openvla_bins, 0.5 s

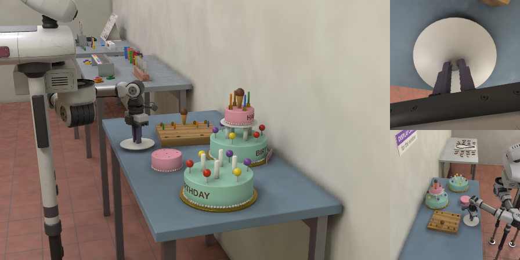R -247 43 2094, 0 95 30, 66 23 -72, 15. Base. Camera 709, 0 -95 -30

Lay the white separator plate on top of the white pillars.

164 104 66 128 123 128 19 128 128 128
